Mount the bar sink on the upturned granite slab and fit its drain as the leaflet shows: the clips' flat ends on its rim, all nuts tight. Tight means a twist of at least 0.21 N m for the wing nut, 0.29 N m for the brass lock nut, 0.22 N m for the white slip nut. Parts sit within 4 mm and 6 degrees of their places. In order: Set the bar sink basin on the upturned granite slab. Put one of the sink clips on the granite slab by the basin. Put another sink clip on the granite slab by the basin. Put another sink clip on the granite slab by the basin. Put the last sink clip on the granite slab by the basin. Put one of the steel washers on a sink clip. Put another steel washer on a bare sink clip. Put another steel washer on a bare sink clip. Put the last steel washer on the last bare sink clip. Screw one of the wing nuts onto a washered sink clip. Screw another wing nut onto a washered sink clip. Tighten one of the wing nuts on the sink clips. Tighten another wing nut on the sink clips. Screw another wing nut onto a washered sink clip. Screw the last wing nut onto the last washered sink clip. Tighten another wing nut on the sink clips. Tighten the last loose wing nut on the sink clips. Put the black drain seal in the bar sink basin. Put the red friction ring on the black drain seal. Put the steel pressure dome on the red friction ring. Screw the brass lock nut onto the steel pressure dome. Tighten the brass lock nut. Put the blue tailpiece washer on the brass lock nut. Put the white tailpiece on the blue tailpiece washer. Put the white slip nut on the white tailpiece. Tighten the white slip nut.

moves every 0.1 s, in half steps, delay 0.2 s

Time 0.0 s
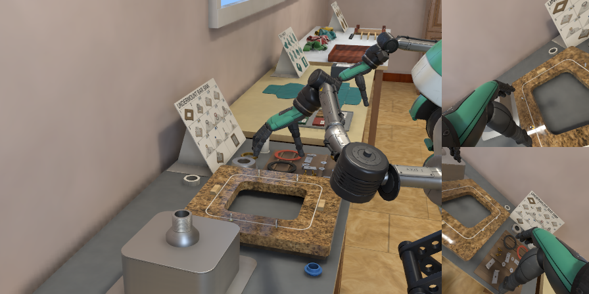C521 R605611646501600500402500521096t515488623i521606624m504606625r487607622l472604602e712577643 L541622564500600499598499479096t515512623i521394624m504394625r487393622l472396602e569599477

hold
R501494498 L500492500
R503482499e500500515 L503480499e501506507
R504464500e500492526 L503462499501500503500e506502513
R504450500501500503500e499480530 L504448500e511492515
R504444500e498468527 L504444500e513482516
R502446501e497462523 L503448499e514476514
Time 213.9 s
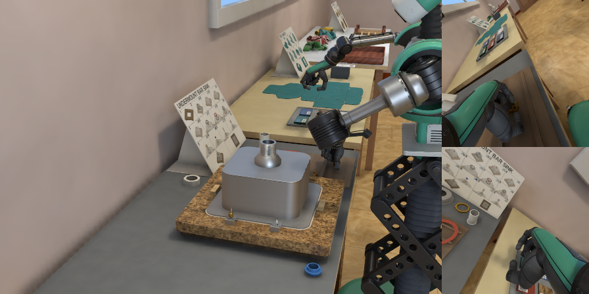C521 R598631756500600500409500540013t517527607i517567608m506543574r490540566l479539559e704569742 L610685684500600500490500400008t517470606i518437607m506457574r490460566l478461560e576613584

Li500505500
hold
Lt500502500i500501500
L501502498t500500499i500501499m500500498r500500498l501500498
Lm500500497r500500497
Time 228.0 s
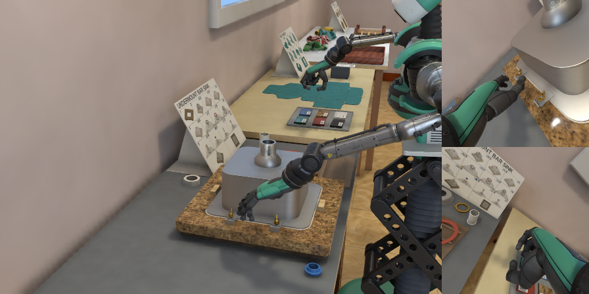C521 R598631756500600500409500540013t517527607i517567608m506543574r490540566l479539559e704569742 L534657536501600500588499453030t564403577i525360601m504354610r481367609l460393598e626572499

Lt496521512i491555530m499572514r502545516l502516511
Lt485535513i492580522m501592484r505586496l513560511
Lt472544503i497565508m503572455r506584459l519577480
Lt473536495m501532458r505547451l515556458
Lt480524493m501508477
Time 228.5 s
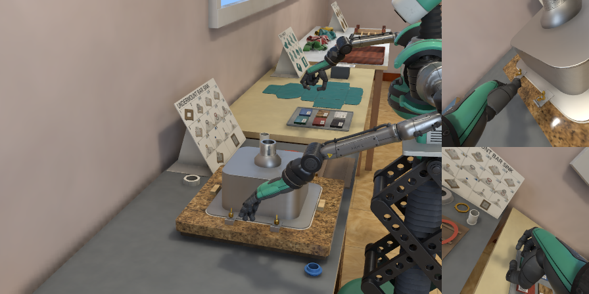C521 R598631756500600500409500540013t517527607i517567608m506543574r490540566l479539559e704569742 L534657536501600499588499453000t547423588i516426629m505439610r486434613l466424604e626572499

Lt491511497r501502491l503501485
Lt497503499m500501496r500500494l501500496
L501498507504498500500t498503499i500505498
L504498523513494494500r500499497
L505498541521492491500
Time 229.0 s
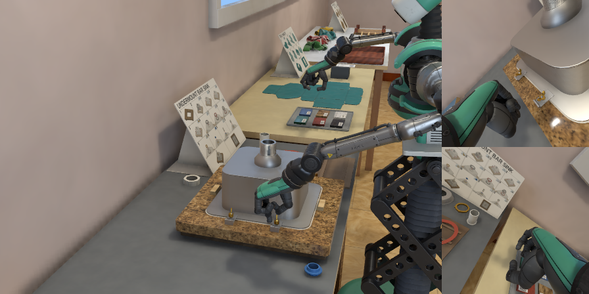C521 R598631756500600500409500540013t517527607i517567608m506543574r490540566l479539559e704569742 L534657536501600500588499453000t523454582i517447626m506456575r490460568l478461560e626572499

L504500553526490489500i501503499
L503502551526490489500
L503506540521492491500
L502506522513496494500i500501500
hold
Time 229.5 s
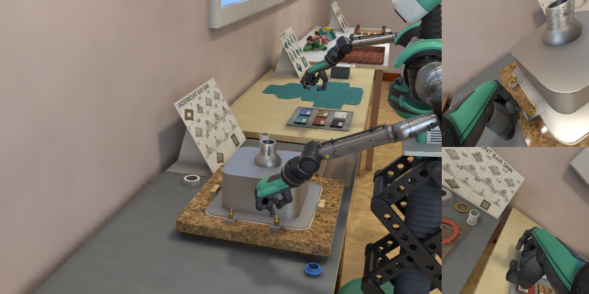C521 R598631756500600500409500540013t517527607i517567608m506543574r490540566l479539559e704569742 L536657547508598518591500460000t522456581i518454624m506457575r490460566l478462560e623573499

hold
Li499499501
Li499498501
L502502501
L501516503
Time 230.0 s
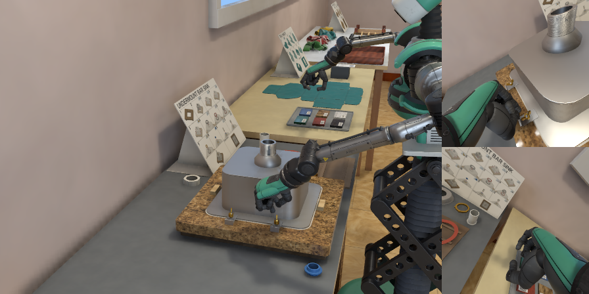C521 R598631756500600500409500540013t517527607i517567608m506543574r490540566l479539559e704569742 L536658549510597522592500461000t522456581i517453624m506457575r490460566l478462560e622574499

L500530504
L499532504501502498500
L501524503
L507512509500500500500
L515504517
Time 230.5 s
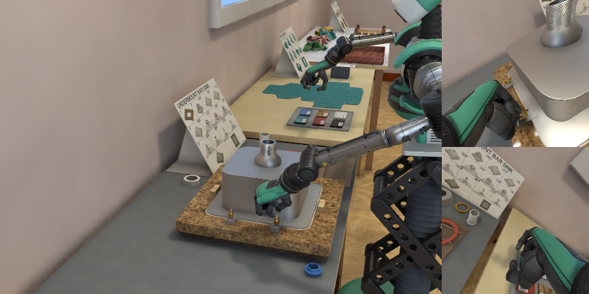C521 R598631756500600500409500540013t517527607i517567608m506543574r490540566l479539559e704569742 L536663550511597522592499460000t522456581i517452625m506457575r490460566l478462560e619575500

L520498519
L521498513
L524500505
L526502500i501504499
L523500492e521502496
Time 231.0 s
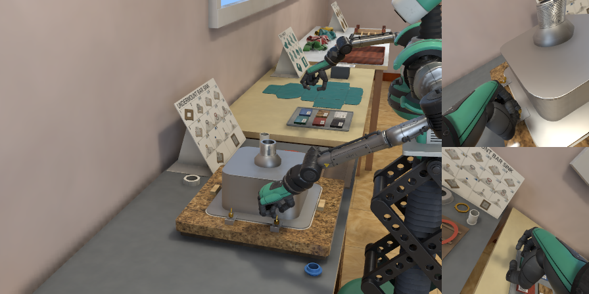C521 R597631756500600500409500540013t517527607i517567608m506543574r490540566l479539559e704569742 L539664553510597522592500460000t522456581i517449626m506457575r490460566l478462560e621573499

L517500485
L509500482i501506498
L504500480i501506498
L497500480i500507498
L496500483
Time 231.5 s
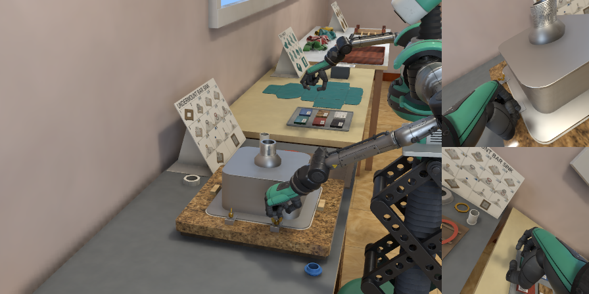C521 R598631756500600500409500540013t517527607i517567608m506543574r490540566l479539559e704569742 L543664551510597522592500460000t522456581i517450625m506457575r490460566l478462560e625574499

L493500486
L492500488i500502499
L489500489i500502499
L490500492
L490500492
